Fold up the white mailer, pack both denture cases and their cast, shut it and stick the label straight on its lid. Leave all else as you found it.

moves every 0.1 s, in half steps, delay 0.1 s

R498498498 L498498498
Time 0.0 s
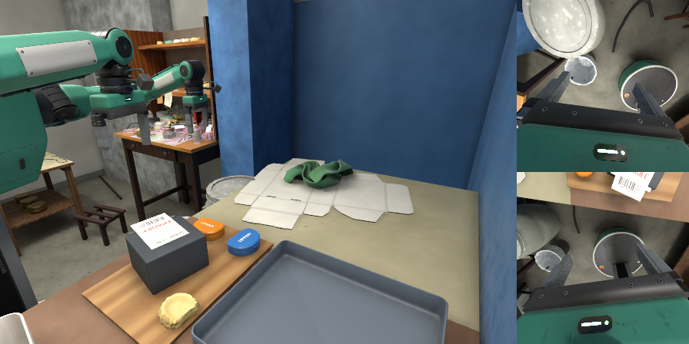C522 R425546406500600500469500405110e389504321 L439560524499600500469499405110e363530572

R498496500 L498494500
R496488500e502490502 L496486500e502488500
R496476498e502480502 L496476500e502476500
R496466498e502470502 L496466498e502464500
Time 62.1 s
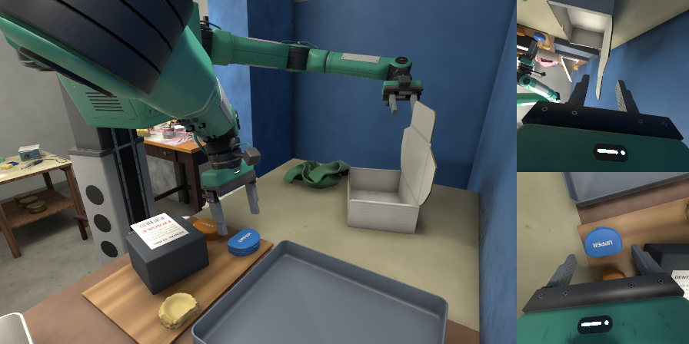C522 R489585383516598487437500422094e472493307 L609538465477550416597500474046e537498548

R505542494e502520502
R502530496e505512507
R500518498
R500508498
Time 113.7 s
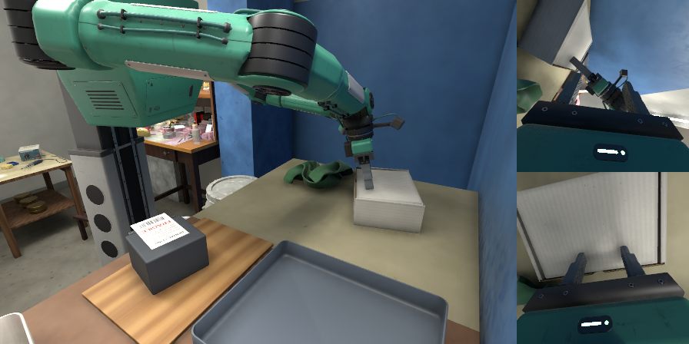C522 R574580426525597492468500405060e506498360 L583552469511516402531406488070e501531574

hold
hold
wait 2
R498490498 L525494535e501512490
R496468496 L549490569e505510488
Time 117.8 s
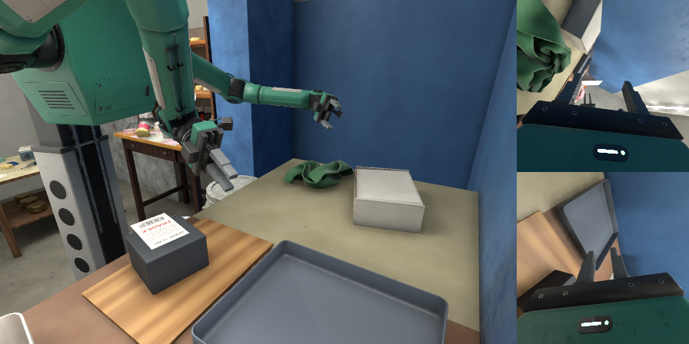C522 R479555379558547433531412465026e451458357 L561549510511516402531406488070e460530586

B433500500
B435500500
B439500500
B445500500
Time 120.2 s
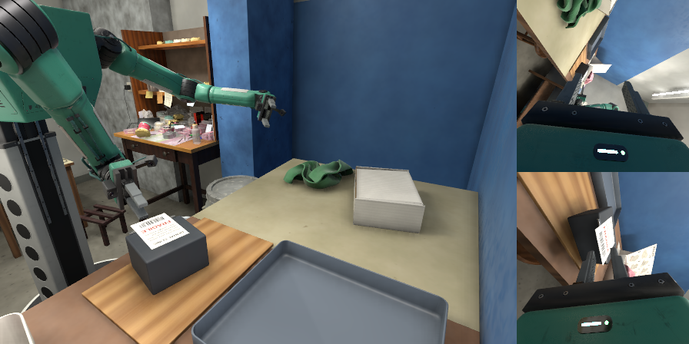C522 R437576385565527429518404480026e405489366 L511549526511516402531406488070e414529601

R512504483e493502487
R509498489
R505498492
R500498496
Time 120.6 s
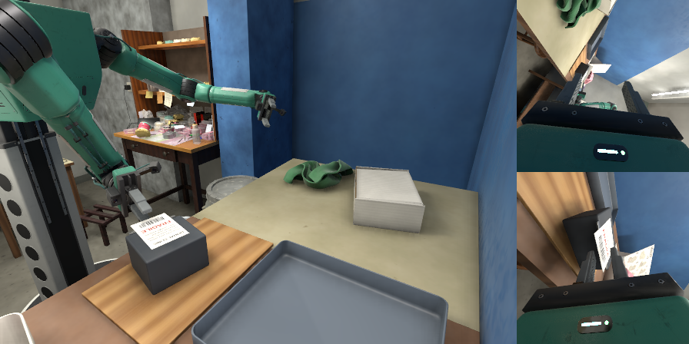C522 R439577382565526428517403481026e404489365 L510549526511516402531406488070e414529601

hold
R496498500500500500474
R498498500
hold
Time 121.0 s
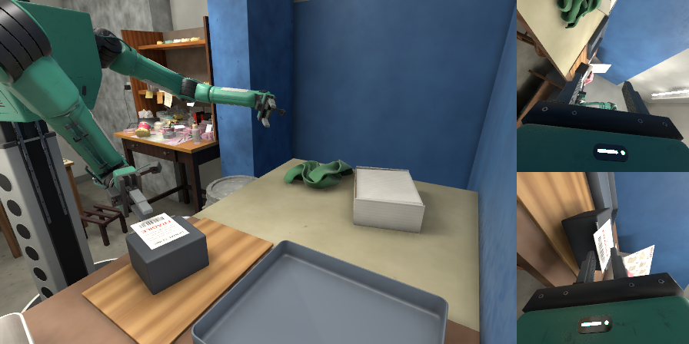C522 R439576382565526428517403481011e404489365 L510549526511516402531406488070e414529601

hold
hold
hold
R496494502
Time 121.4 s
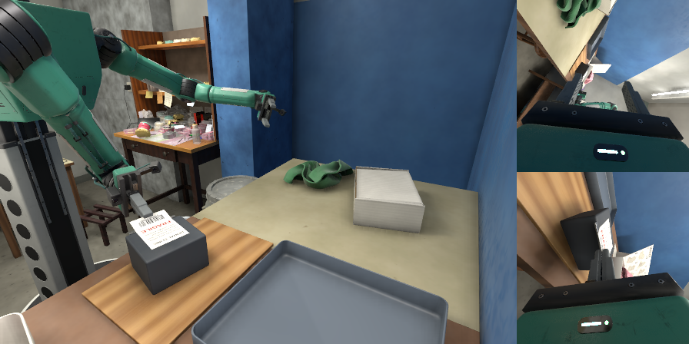C522 R439576382565525428517403482000e404489365 L510549526511516402531406488070e414529600

R491486505
R485474512
R478462520
R473450523
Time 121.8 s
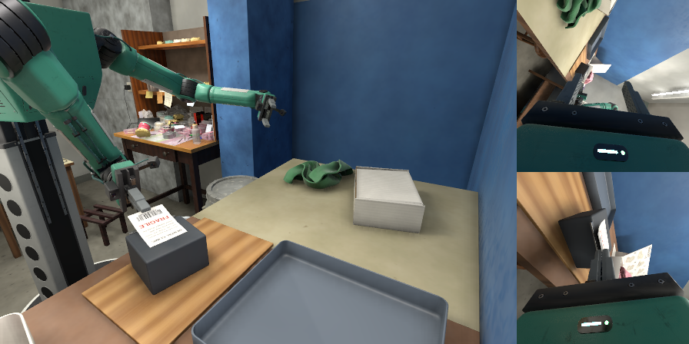C522 R436570385565526429517403481000e404485365 L510549526511516402531406488070e414529601

R471442529e500472500
R466434533e507458515
R464424532e513436533
R475416524e507420531
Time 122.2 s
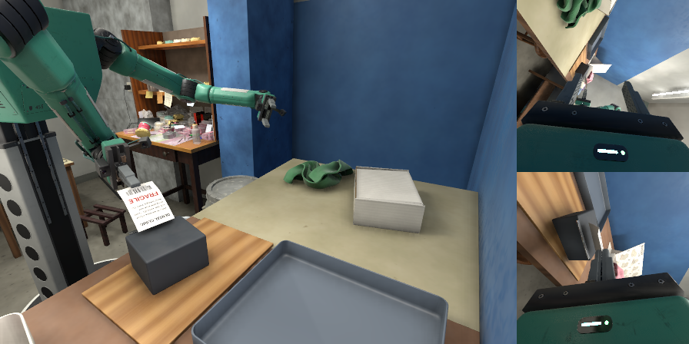C522 R431557392565526429518403481000e406475368 L511549526511516402531406488070e414529601

R487422511e498418522
R494450501
R496482498
hold
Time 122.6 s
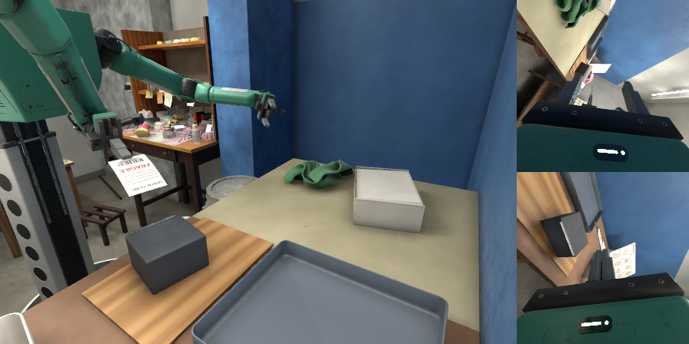C522 R429547393565526429517403481000e405464371 L510549526511516402531406488070e414530601

hold
R498498500
B504500500
B510500500
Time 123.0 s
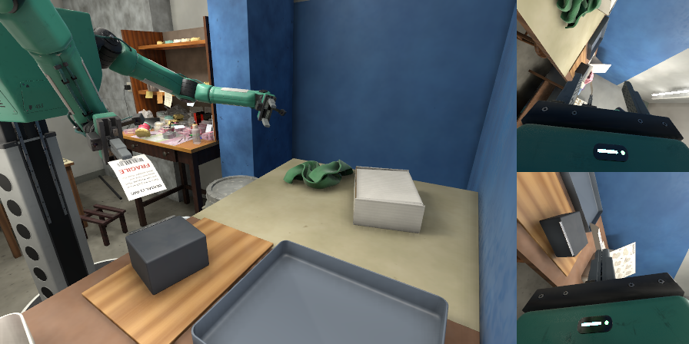C522 R429546393565526428517403481000e406464370 L511549526511516402531406488070e414530600

B518500500
B525500500
B532500500
B538500500
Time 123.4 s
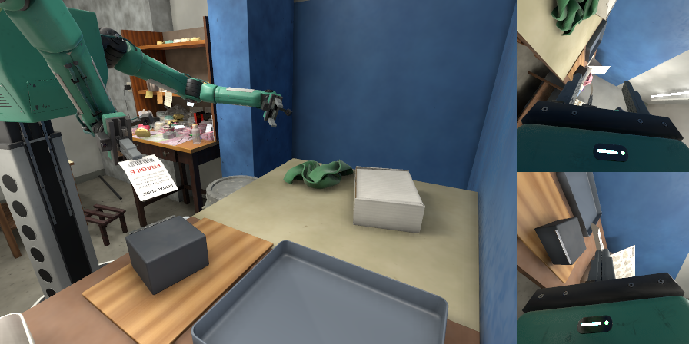C522 R439547390565526428517403481000e415464367 L521549523511516402531406488070e424530597

B544500500
B548500501
B552500501
B555500500
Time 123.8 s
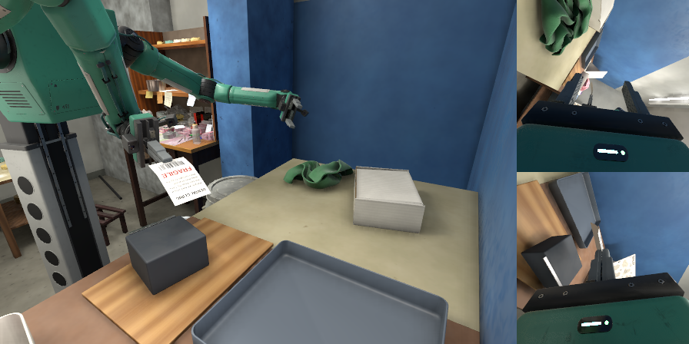C522 R459546384565526429517403481000e435464361 L540549517512516402531406488070e443530591

B557500500
B559500500
B559500500
B559500500
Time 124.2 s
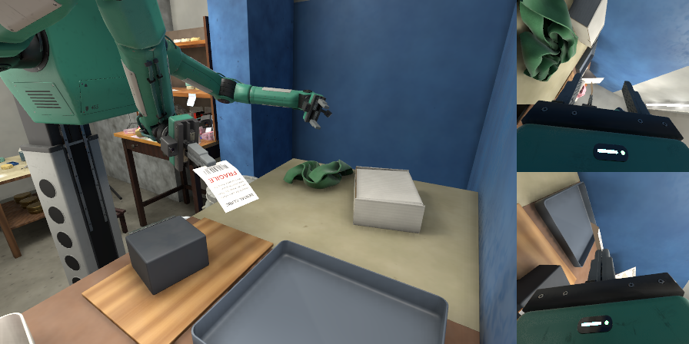C522 R483547377565526429517403481000e459464354 L564549509512516402531406488070e467530584

B556500500
B554500500
B550500500
B545500500
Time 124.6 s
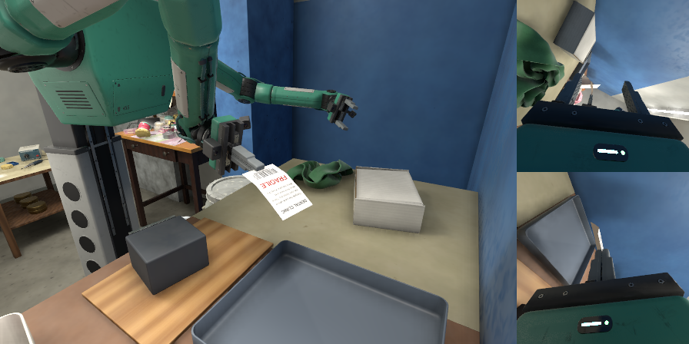C522 R505547369565526429517403481000e481464347 L586549502512516402531406488070e489529577

B540501500
B534501501
B528500500
B521499500
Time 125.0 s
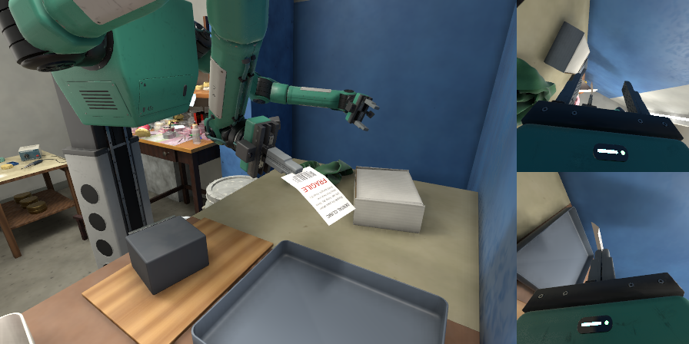C522 R520547365565526429517403481000e496464343 L601549498512516402531406488070e503529573

B514500500
B507500500
hold
hold
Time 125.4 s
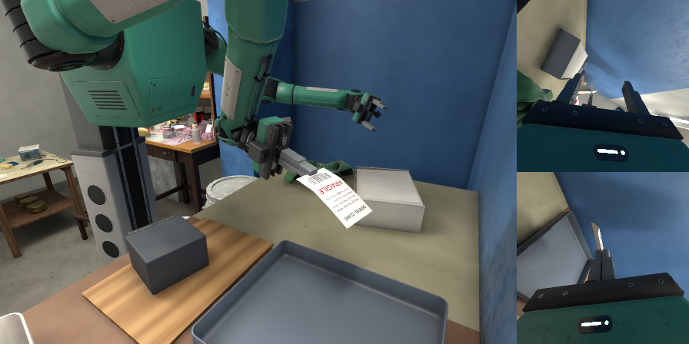C522 R523546364565526429517403481000e499464341 L604549497512516402531406488070e507529571

hold
hold
R531504533500490500500e518478556
R561508573500482500500
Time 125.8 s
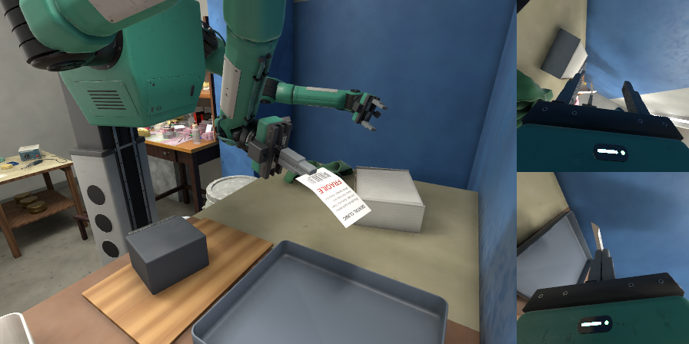C522 R526547366567526431518403481000e501462345 L604549496512516402531406488070e507529571

R573508592500478500500
R573510590500476500500
R572510584502476500500
R572510584502476500500e513506552
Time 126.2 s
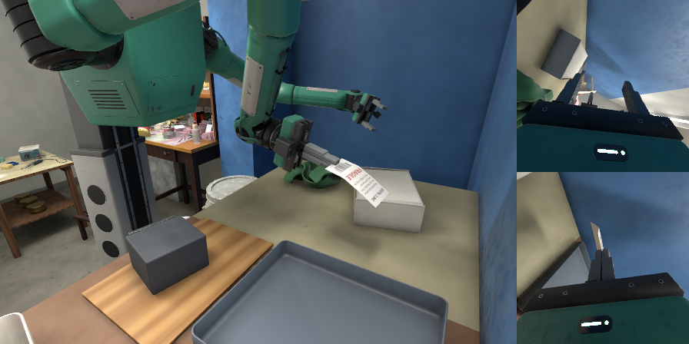C522 R542549386577526442521403485000e506461361 L604549497512516402531406488070e507529571

R571510588500476500500e513510552
R573510590500476500500e512522539
R571508590502476500500e510526535
R569510586502476500500e508520537
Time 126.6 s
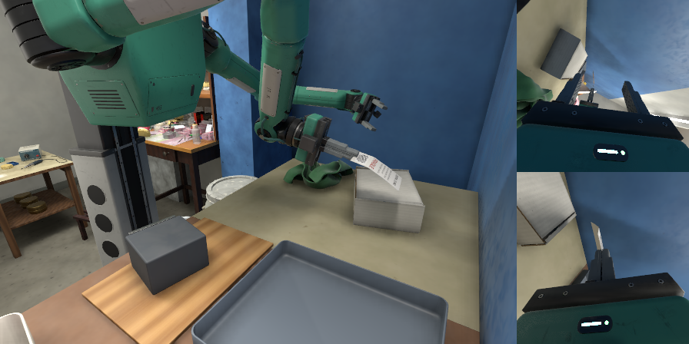C522 R559552405586526456523403488000e508465370 L604549497512516402531406488070e507529571

R571512588500476500500e508518543
R567522585500478500500e508536535
R551546566502486500500e511568529
R534564542e509592507
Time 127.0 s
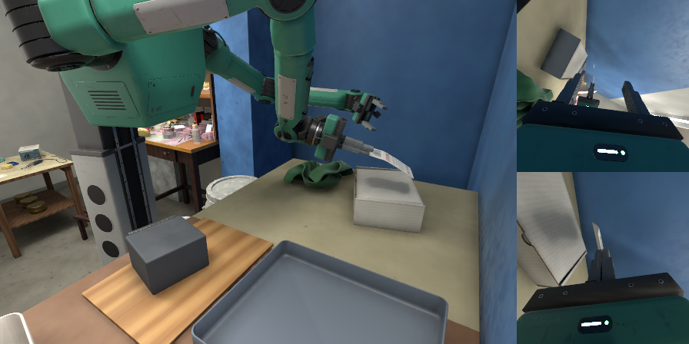C522 R574559423591526468525403492000e510473379 L604549497512516402531406488070e507530571

R516548520e505572494
R502518504500498500500
R496500498
R496498498
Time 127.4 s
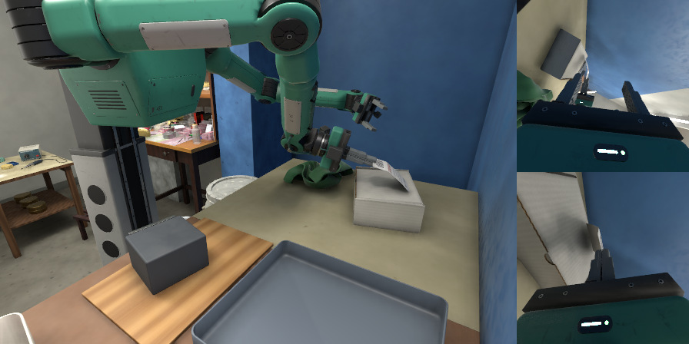C522 R576564424591526469525403492000e511482378 L604549497512516402531406488070e507529571

hold
hold
R498500496
hold
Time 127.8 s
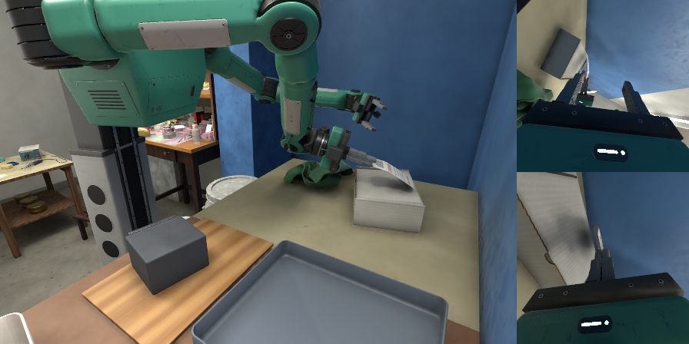C522 R576564424591526469525404492000e511482378 L604549497512516402531406488070e507529571

hold
R498498498
hold
hold
R498512498
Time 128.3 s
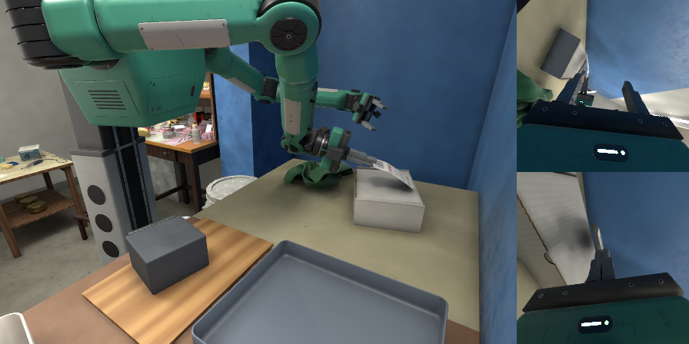C522 R576564424591526469525404492000e511482378 L604549497512516402531406488070e507529571

R498526498500498500500
R494532499
R488530503
R485528505
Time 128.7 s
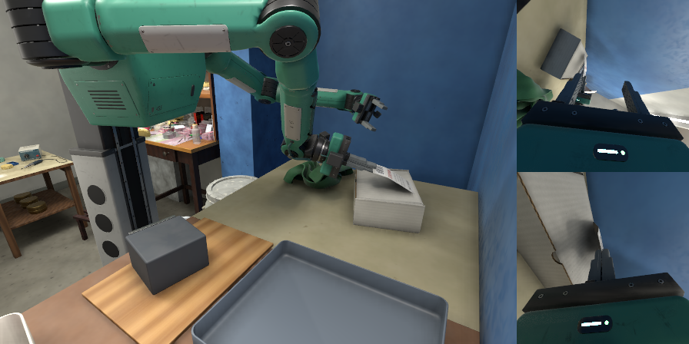C522 R575570424592526470525404492000e511487379 L604549497512516402531406488070e507529571

R486526503
R488526501
R492522499
R494510499
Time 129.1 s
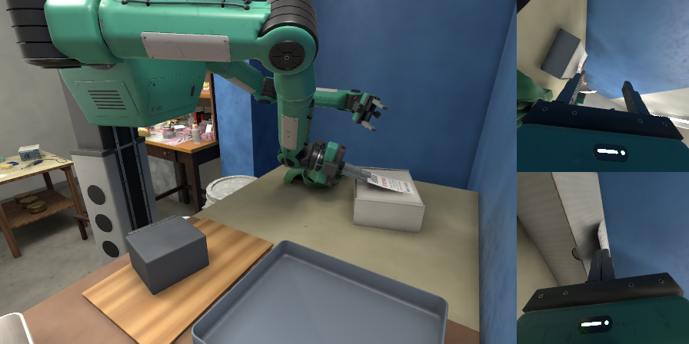C522 R573576425592526470525403492000e511491381 L604549497512516402531406488070e507529571

R494496499500500500513
hold
hold
hold
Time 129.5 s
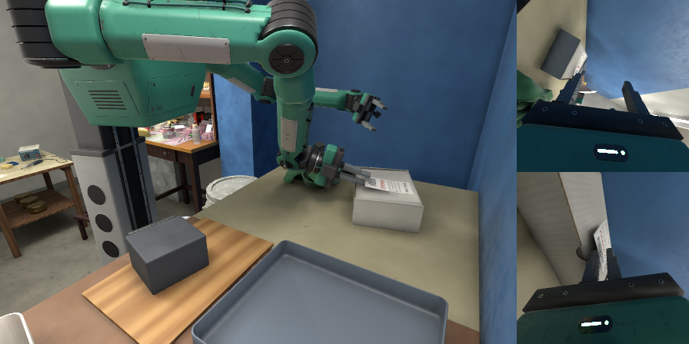C522 R573576425592526470525403492013e511491381 L604549497512516402531406488070e507529571

R496498500
R492496501
R486492503
R475490505e500504500
